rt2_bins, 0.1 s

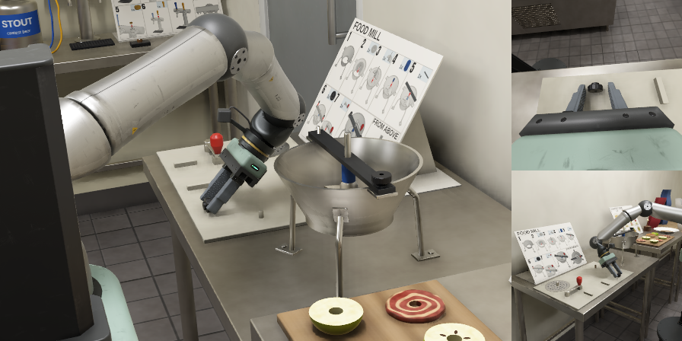R 499 -332 806, 0 71 -71, 100 0 0, 42. Base. Camera -955 -28 1434, 90 -24 -36, -29 -96 -7

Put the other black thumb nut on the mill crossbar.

0 127 128 128 128 129 128 172 128 128 128
